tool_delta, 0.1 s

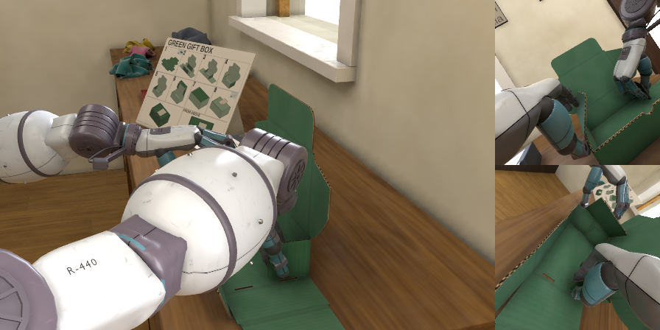R 48 504 777, 29 96 -2, -22 9 97, 0, tips 19 46 153, 30 64 154, 5 62 151. L -72 432 970, 61 79 5, -79 61 -7, 84, tips 20 -6 153, 30 -111 155, 6 -110 155. Base. Camera 535, 0 38 93, 100 1 0

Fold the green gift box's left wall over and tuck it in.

R500500502500500500501t506529488i499484493m502490494 L504492515504500501499t501500500i501501500m500500500
